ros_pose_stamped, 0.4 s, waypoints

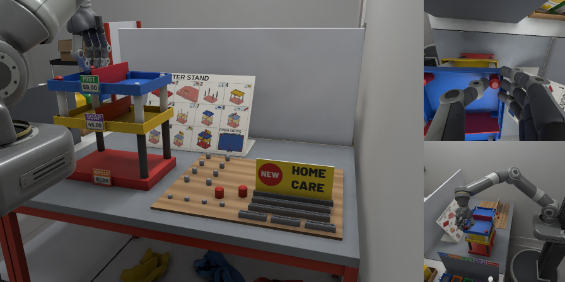R 671 236 333, 7 0 -100, 100 -1 7, 22, tips 0 -23 176, 30 19 178, 0 22 178, -30 19 177. Base. Camera -369 -525 491, 90 30 -33, 31 -95 -1
pose: {position: {x: 0.6709, y: 0.2364, z: 0.3329}, orientation: {x: 0.711, y: 0.703, z: 0.025, w: 0.028}}
gripper: {position: 0.0219}
thumb: {thumb_x: 0.0000, thumb_y: -0.0228, thumb_z: 0.1763}
index: {index_x: 0.0303, index_y: 0.0189, index_z: 0.1776}
middle: {middle_x: 0.0000, middle_y: 0.0223, middle_z: 0.1785}
ring: {ring_x: -0.0303, ring_y: 0.0188, ring_z: 0.1774}
base: {forward: 0.0000, left: 0.0000, turn_left: 0.000}

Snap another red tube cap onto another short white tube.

pose: {position: {x: 0.6711, y: 0.2364, z: 0.3326}, orientation: {x: 0.710, y: 0.703, z: 0.025, w: 0.028}}
gripper: {position: 0.0288}
thumb: {thumb_x: 0.0000, thumb_y: -0.0260, thumb_z: 0.1763}
index: {index_x: 0.0303, index_y: 0.0226, index_z: 0.1776}
middle: {middle_x: 0.0000, middle_y: 0.0270, middle_z: 0.1787}
ring: {ring_x: -0.0303, ring_y: 0.0231, ring_z: 0.1772}
base: {forward: 0.0002, left: 0.0000, turn_left: 0.000}
